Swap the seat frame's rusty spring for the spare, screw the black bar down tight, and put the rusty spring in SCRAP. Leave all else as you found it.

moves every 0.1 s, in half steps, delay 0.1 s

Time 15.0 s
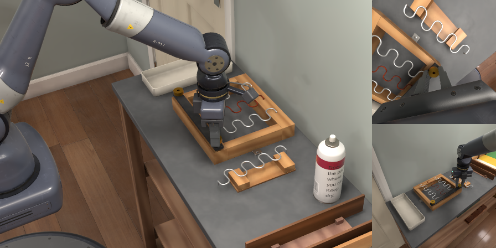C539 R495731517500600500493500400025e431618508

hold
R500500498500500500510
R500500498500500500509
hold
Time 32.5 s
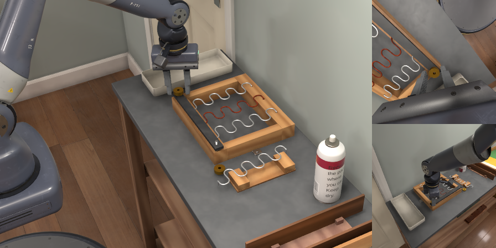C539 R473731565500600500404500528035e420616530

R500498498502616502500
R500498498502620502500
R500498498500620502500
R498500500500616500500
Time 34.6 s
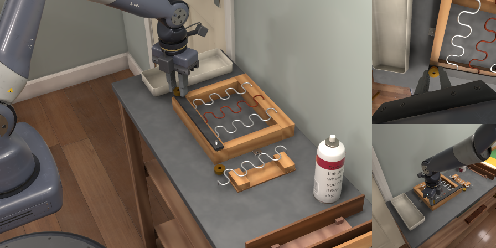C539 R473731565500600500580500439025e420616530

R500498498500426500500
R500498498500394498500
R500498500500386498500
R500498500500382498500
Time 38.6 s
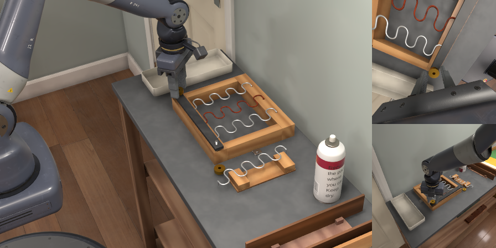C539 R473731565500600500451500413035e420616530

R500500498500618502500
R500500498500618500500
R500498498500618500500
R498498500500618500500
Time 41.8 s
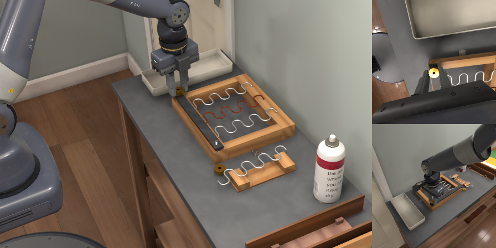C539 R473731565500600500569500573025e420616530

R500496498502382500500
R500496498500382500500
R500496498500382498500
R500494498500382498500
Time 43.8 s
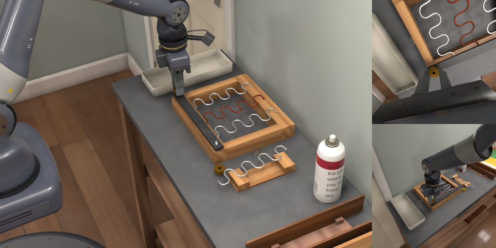C539 R473729565500600500534500406025e420616530

R500500498500496500500
hold
hold
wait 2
R498488498500520500500
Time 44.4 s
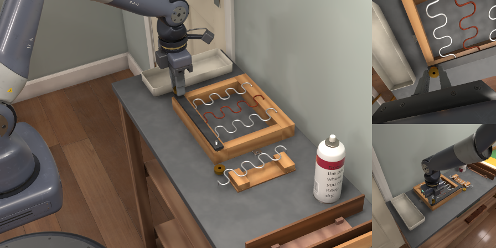C539 R473730565500600500539500408025e420616530

R497480503500544500500
R487482513500570500500
R474490522500590502500
R469496527500598502500
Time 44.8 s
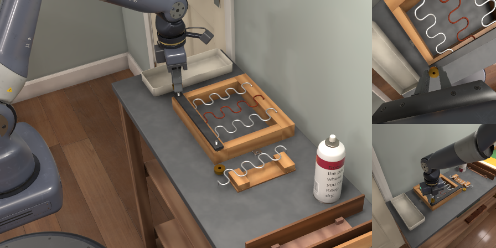C539 R471727567500600500500500400025e417615530

R471502527500600502500
R478510519500600500500
R485520514500596500500
R493536506502584500500
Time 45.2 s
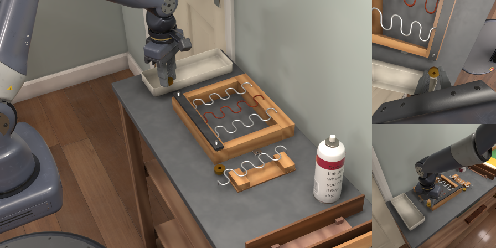C539 R466728572500600500439500421025e416615532

R498550500502566502500
R500554498500536502500
R500552498500512500500
R500538498
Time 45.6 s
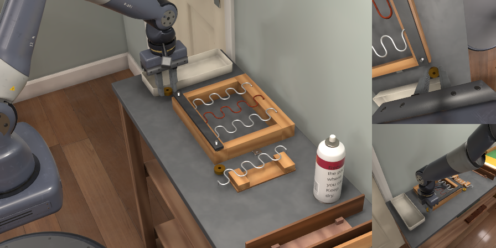C539 R465739573499600500409499459025e421620537

R500520498
R500506500
hold
hold
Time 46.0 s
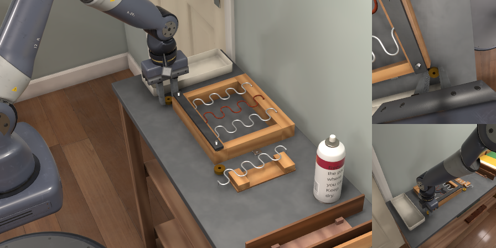C539 R466743573500600500409500458025e422621538

R500500498
hold
hold
R500500498500500500510
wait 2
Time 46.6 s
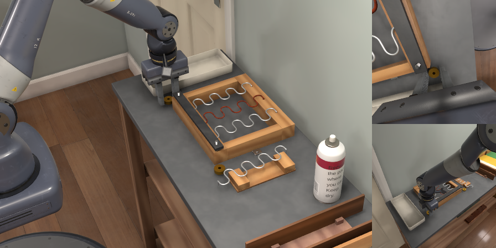C539 R466744573500600500409500458035e422621538

hold
R500484498
R498460498
R501434494
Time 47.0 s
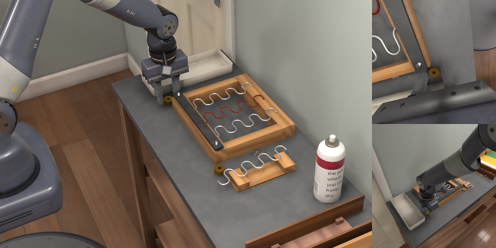C539 R465740573500600500409500458035e420619537

R507418486
R522430462
R540466431
R550496413500500500497
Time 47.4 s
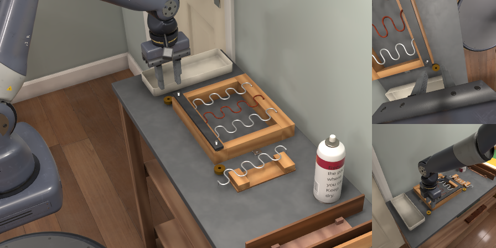C539 R470727565500600500409500458035e417614529

R552506406
R551506408
R548506415
R538504434
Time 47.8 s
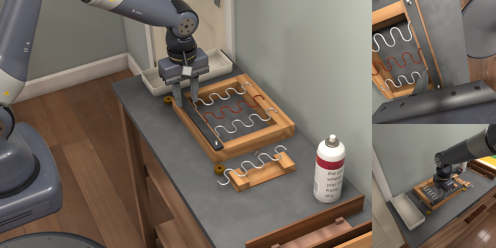C539 R481728546500600501409500458032e422614520

R524502453
R513500477
R506500490
hold
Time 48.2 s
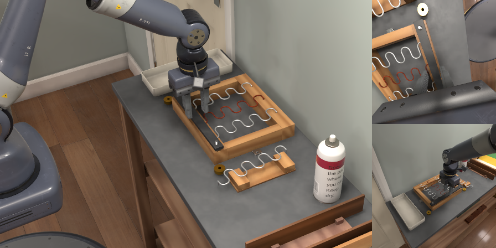C539 R485729540500600501409500458032e424615518

hold
R498510500
R498522498
R498524498
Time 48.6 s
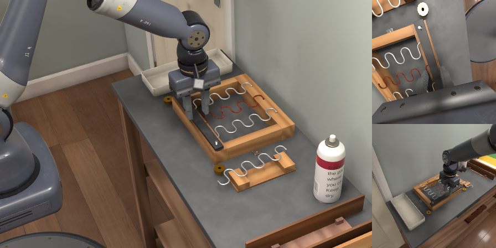C539 R485731540500600500409500458032e426616518

R500518498
R498510500
hold
hold
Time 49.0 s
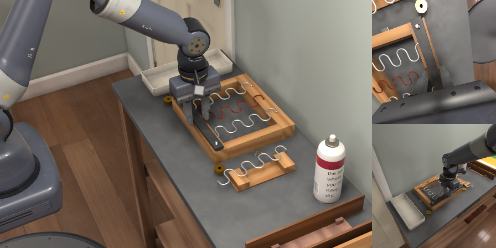C539 R485734540500600500409500458032e427617519

R500498498500500500468
hold
hold
hold
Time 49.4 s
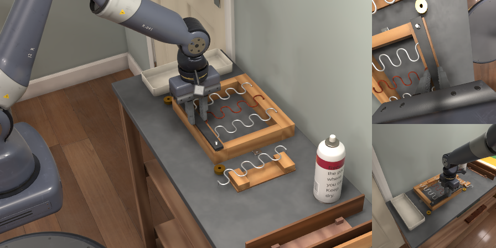C539 R485734540500600500409500458021e427617519

hold
hold
R500482498
R495466497
R475466489
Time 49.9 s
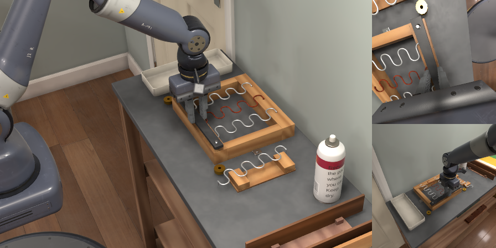C539 R485731540500600500409500458021e425616518

R452478478
R440498471
R440522473
R461544482
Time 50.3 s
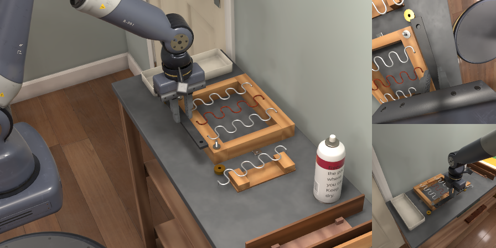C539 R473731535500600500409500458021e418611515

R484558491
R497554497
R500542500
R498528500
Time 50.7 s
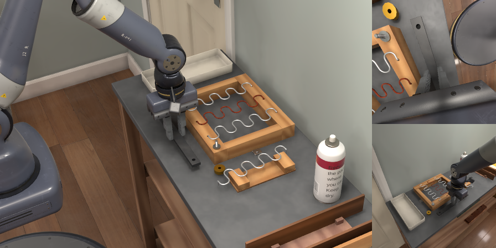C539 R471742534500600500409500458021e424615517

R498516498
R500506498
hold
hold
R500498500
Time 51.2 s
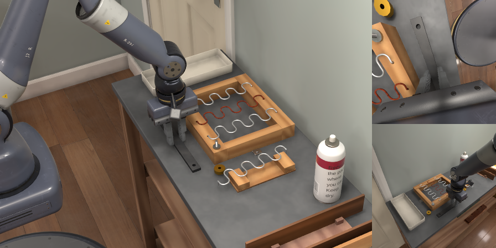C539 R471744534500600500409500458021e426616518

hold
hold
hold
R498500498500500500511
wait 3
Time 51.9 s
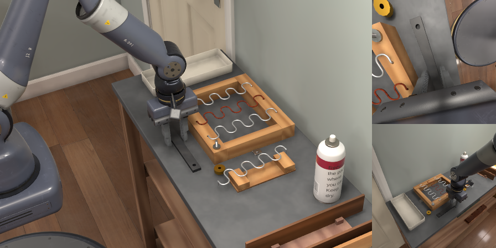C539 R471744534500600500409500458032e426616518

R500498498
R500480500
R500454500
R513436505
R532428513
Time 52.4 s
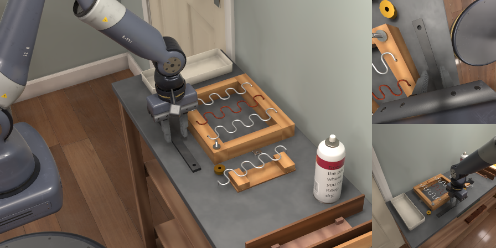C539 R471738534500600500409500458032e421613516

R557448526
R580476537
R591498541
R596502544
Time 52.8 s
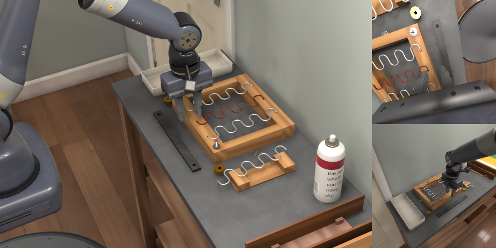C539 R485729540500600500409500458032e427617519

R591502541
R582502537
R562500527
R541498517
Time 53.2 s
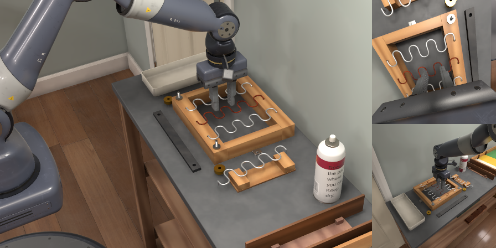C539 R503730548499600500409499458032e436626523

R520498508
hold
hold
R498516498
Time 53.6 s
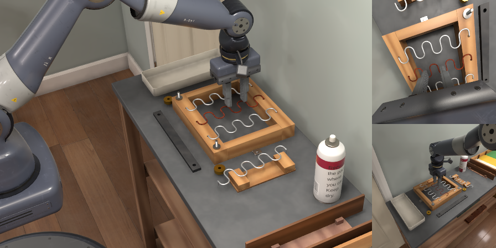C539 R509730550500600500409500458032e440630524

R500532500
R500534500
R498524498
R498512498
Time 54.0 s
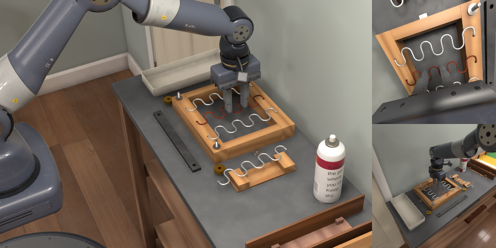C539 R509735550500600500409500458032e441632525

hold
hold
R498498498500500500468
hold
hold
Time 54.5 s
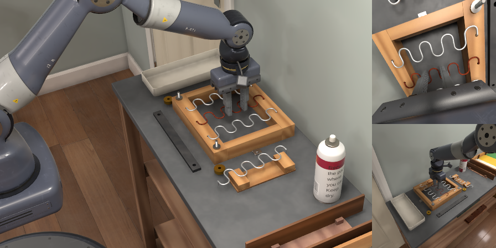C539 R509737550500600500409500458027e442633525

hold
hold
hold
R500478498
R498458502
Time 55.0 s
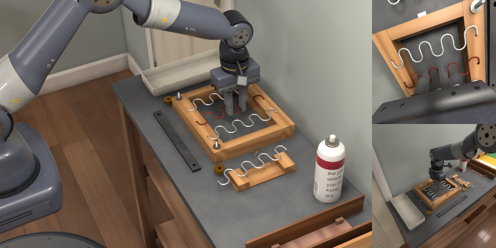C539 R509735550500600500409500458026e441632525

R488444521
R475444543
R462462568
R454486584
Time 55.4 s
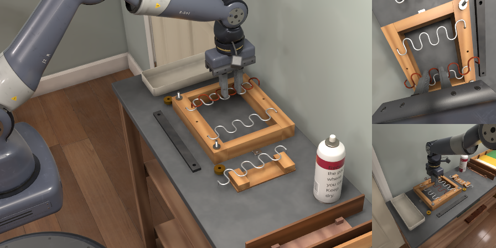C539 R504725559500600500409500458026e436627528

R450500594
R450500594
R449498590
R447498592
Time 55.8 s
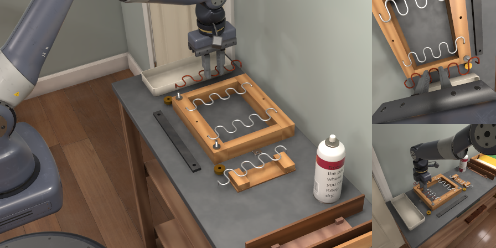C539 R493725579500600500409500458026e431628538

R449500592
R451504589
R460520575
R470538556
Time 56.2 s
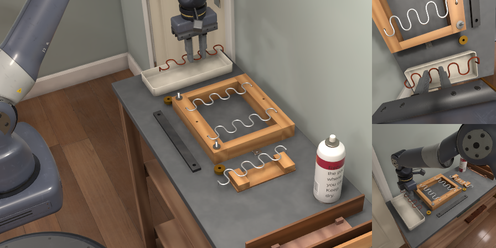C539 R483727598500600500409500458026e427631547

R482540531502500500500
R494530510
R498514498
hold
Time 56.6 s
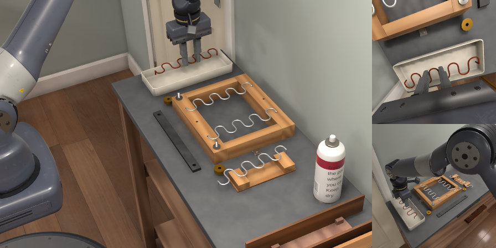C539 R481734603500600500409500458026e428635551

hold
R500498498
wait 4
R502496498
hold
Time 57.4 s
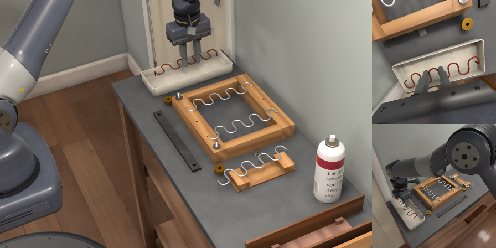C539 R481734603500600500409500458026e428635551

R499498496
hold
R500506498
R500522498
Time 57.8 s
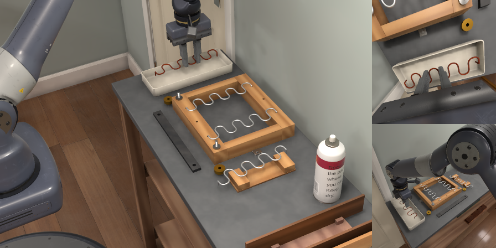C539 R481734603500600500409500458026e428635551

R500530498
R500528498
R500520498
R500514498502498500500
